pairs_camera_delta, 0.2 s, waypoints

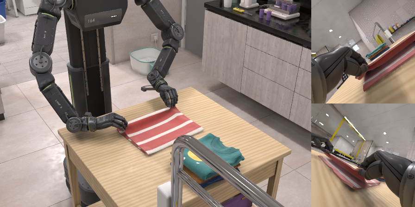R -133 91 1672, 82 39 41, 56 -60 -57, 0, tips 13 36 103, 18 48 106, 4 49 104, -10 43 103, -24 45 92. L 61 10 1808, 25 92 -29, -31 36 88, 0, tips 15 -37 102, 18 -48 105, 4 -48 105, -11 -42 102, -23 -45 92. Base. Camera 1776, -1 -87 -50

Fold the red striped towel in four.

R: position x=-3 y=+4 z=+6 rotation rx=+2.6 ry=-1.1 rz=+1.9 thumb thumb_x=+2 thumb_y=+16 thumb_z=-7 index index_x=-2 index_y=-12 index_z=-4 middle middle_x=+0 middle_y=-3 middle_z=-1 ring ring_x=+0 ring_y=+0 ring_z=+0 little little_x=+0 little_y=+1 little_z=+0 | L: position x=-2 y=+4 z=+6 rotation rx=+2.7 ry=-1.0 rz=+1.7 thumb thumb_x=+0 thumb_y=-14 thumb_z=-7 index index_x=-2 index_y=+11 index_z=-4 middle middle_x=+0 middle_y=+4 middle_z=-2 ring ring_x=+0 ring_y=+0 ring_z=+0 | base forward=+0 left=+0 turn_left=+0.0
